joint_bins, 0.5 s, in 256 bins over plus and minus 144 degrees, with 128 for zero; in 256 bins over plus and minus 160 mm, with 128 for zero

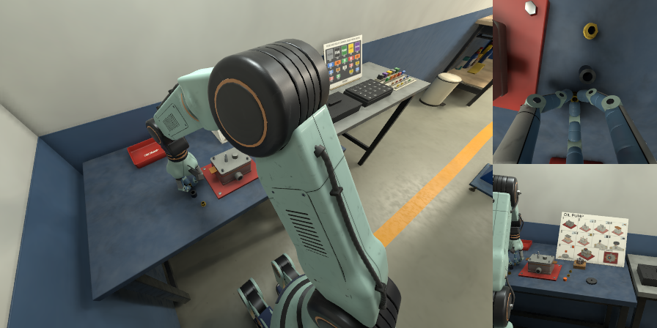R joints -16 21 96 -3 52 -60, 468 138 14, 0 1 -100, 22 98 1, 9, tips 0 -13 146, 10 7 146, -11 6 146. Torso joints 157. Camera 46 167 554, 55 -36 -76, -55 -84 0

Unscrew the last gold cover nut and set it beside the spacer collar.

128 128 128 128 128 128 65 128 113 129 144 135 130 113 136 130 128
